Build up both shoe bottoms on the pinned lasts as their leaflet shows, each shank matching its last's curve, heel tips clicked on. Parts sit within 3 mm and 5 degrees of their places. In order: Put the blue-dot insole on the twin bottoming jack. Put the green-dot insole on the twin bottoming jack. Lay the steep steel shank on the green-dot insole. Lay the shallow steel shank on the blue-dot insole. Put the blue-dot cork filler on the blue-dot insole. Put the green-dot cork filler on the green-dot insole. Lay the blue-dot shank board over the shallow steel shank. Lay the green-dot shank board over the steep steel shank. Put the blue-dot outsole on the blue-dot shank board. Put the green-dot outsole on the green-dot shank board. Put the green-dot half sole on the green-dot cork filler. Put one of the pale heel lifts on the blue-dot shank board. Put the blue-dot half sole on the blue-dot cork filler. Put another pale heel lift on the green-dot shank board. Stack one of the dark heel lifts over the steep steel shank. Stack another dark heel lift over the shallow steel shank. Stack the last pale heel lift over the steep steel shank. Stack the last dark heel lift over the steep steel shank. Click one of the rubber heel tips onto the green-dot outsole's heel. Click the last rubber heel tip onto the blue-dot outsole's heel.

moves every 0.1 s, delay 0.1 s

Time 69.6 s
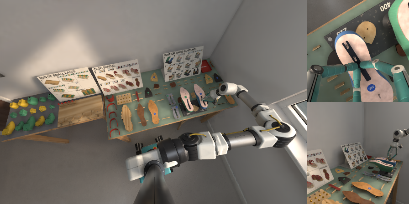C566 R615739359486598516431478569003t500493699i510505700m495501699e635630265

hold
Rt500501499i494497497m504500498
Rt500496500i499500498m498504499
Rt500493500i502501499m494506500
Rt500494501i503502500m494506501
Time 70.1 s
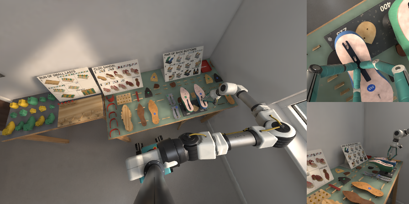C566 R615739359486598516431478569008t500489699i510506699m492504699e635630265

Rt500496501m495504501
R499496498t500494501i503502500m496502500
R499483498t500487501i507504500m493504500
R499467499t500481501i511506500m489506500
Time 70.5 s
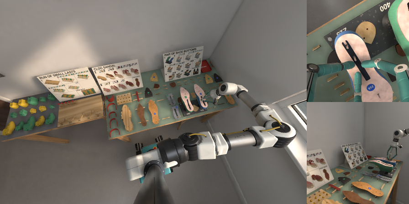C566 R615737358486598516431478569024t500480700i515509699m485509699e635630265

R497454501t500484500i514508500m486508500e499492491
R493451504500499500500t500487499i514508500m485508500e500497494
R483463511502492499500t500488499i515509500m485508500
R473477519504482496500t500486500i515509500m486508500
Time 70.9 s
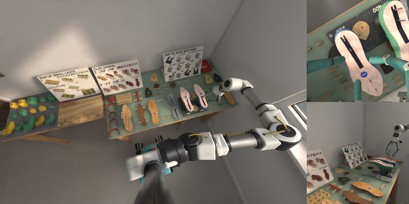C566 R613722361486598517430478568066t500460699i534519699m466519699e635627262

R460490528506470493500t500486500i513508500m487508500
R451495535507462491500
R448497537508457490500
R450497536509455489500
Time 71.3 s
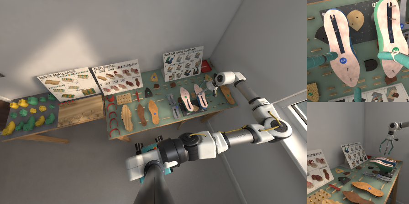C566 R598720372487597519407482531095t500446699i546527699m453527699e635636274

R453497533509454488500
R455496531509454488500
R457497530509454487500
R459497529509454487500
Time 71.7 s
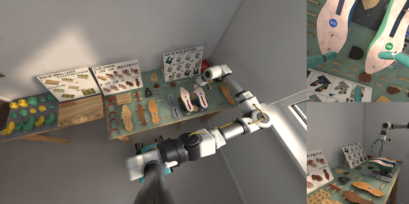C566 R583719384490597522403496475095t500446699i546527699m453527699e632650288

R461497527508454486500
R462496526508454486500
R462497526507454485500e479523534
R462497525507454485500
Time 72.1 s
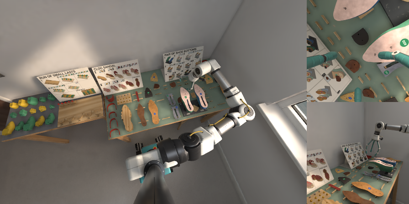C566 R570719394492596526433514427095t500446699i546527699m453527699e625661301

R463497525507454484500
R463497525507454484500
R464497525507455484500
R464497525506455484500
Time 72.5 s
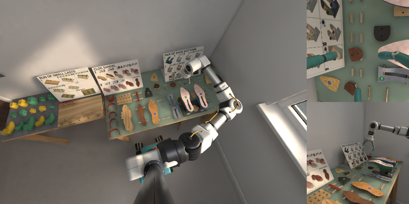C566 R557718404494595530486529405095t500446699i546527699m453527699e616666313

R463497525506455483500
R463497525506455482500
R462497526506455482500
R462497526505455482500
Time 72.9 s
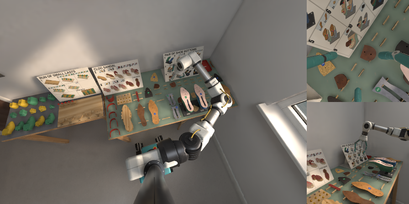C566 R545718413497594533543531415095t500446699i546527699m453527699e605668324

R461497527505455481500
R460497527505455481500
R459497529505455480500
R458497529504456480500
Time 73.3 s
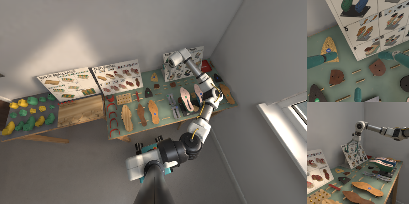C566 R532717424499593537587519454095t500446699i546527699m453527699e592668333

R458497529504456480500
R461497527504456479500
R467498523503456479500
R471500520503458479500
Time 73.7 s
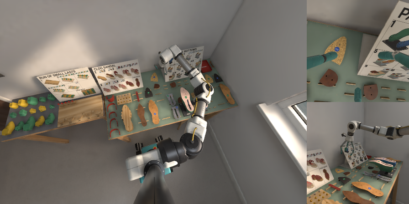C566 R519717434502592540600496506095t500446699i546527699m453527699e579664341

R468507522502466483500
R463516526502477489500
R463533526501488494500
R469547522
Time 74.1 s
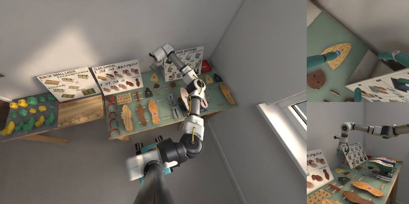C566 R507722443503591542591480537095t500446699i546527699m453527699e564664346

R480559513
R490563506
R497558501
R499547499
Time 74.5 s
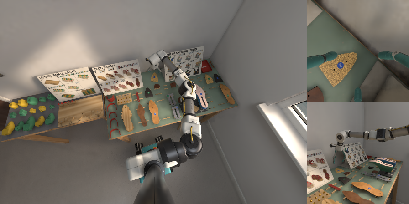C566 R502744447503591542590479538095t500446699i546527699m453527699e555672346

R499528498
hold
hold
hold
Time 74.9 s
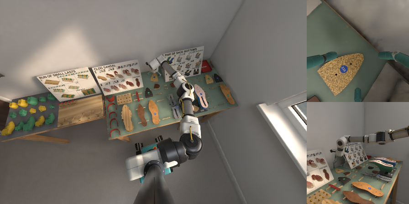C566 R502751447503590543590479538095t500446699i546527699m453527699e555675345

hold
hold
R500498498
hold
hold
R500498498
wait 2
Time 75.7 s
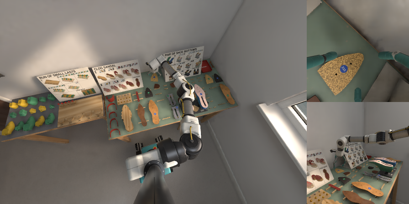C566 R502751447503590543590479538095t500446699i546527699m453527699e555675345

R500510497
R500521495499500500500
R500527495
R499523496
R499514497
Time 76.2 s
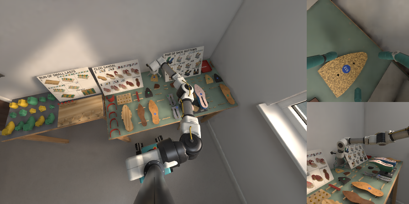C566 R502758446503591542590480538095t500446699i546527699m453527699e554678344

hold
R500500499
Rt500503500i498498500m502499500
Rt500509500i493495500m507496500
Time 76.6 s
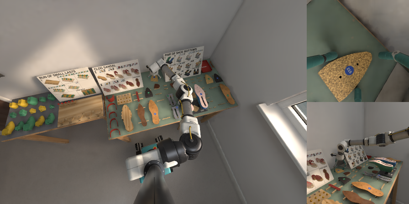C566 R502761446503591542590480538095t500446699i546527699m453527699e553679344

Rt500513500i489494500m510494500
Rt500511500i490495500m510494500
Rt500502500i498499500m503498500
Rt500501500i499499500m501498500
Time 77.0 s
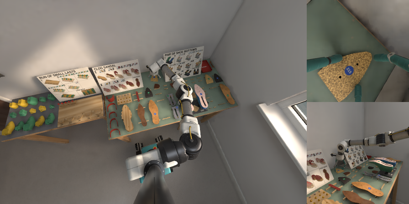C566 R502761446503591542590480538072t500458699i535521699m463523700e553679344

Rm501498500
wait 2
R499498498
R499497498
R500496498
R500494498
R501488496
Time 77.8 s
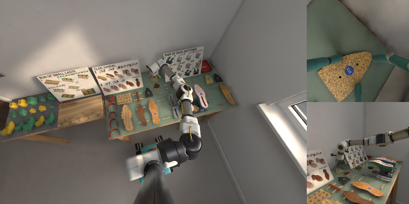C566 R502760446503591542590480538072t500458699i535520699m463522700e554679344

R502481492
R508472482500499500500
R513466471500498500500
R518460462499497499500
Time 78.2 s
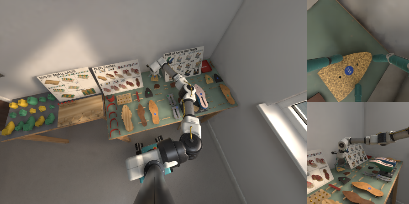C566 R505752441502591542590479539072t500458699i535520699m463522700e563676343

R521457457499497499500
R524457456498497500500
R528459456498497500500
R534462458498497500500
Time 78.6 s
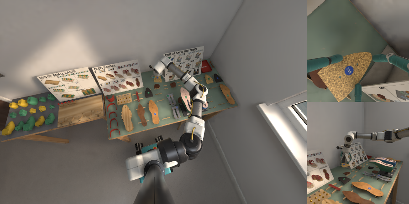C566 R513738426501591542588479543072t500458699i535520699m463522700e581671339

R540466461498497500500
R548473465498496500500
R554479470498495499500
R558487475498495499500
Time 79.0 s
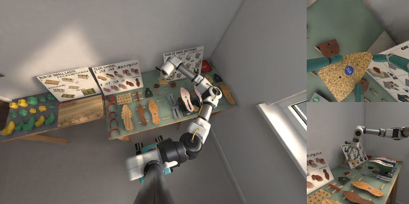C566 R528728414499591541586480547072t500458699i535520699m463522700e599666330

R560491478498494499500
R562494480498494500500
R563495481498494500500
R563495482498494500500
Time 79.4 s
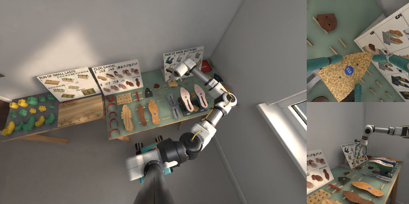C566 R550726407497592539582480553072t500458699i535520699m463522700e615662315

R562496482498494500500
R562495482499494500500
R562495482499494500500
R562495482499494500500
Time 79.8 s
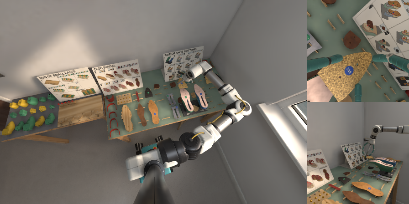C566 R572725401494593537578481560072t500458699i535520699m463522700e626656300

R562496482499495500500
R563496482499495500500
R561496482499496500500
R553497484499496500500
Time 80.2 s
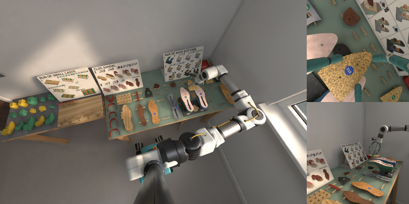C566 R593724395492593535574482565072t500458699i535520699m463522700e632650286

R542500487
R528509491500498499500
R517516494
R507514497
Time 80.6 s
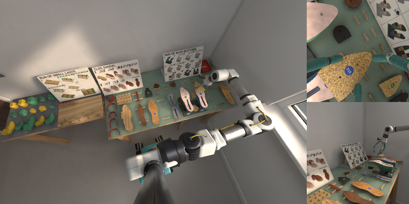C566 R605727392491593535572482567072t500458699i535520699m463522700e634646280

hold
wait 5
R498498499
hold
hold
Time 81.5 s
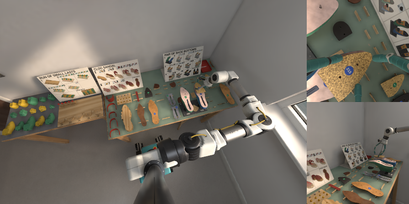C566 R606729391491593535572482567072t500458699i535520699m463522700e634646280

hold
R498501498
R497503498499499500500
R497506498
R498508499
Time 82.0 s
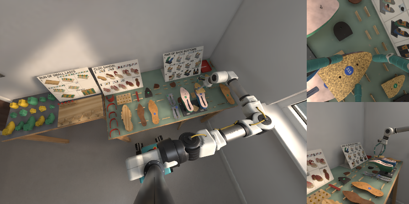C566 R606730391491594534572482567072t500458699i535520699m463522700e634647281

R499510499
R499511499
R499507499
hold
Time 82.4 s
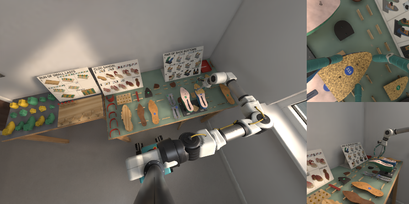C566 R606734391491594534572482568072t500458699i535520699m463522700e634647282

hold
R499499498
hold
Rt500501500
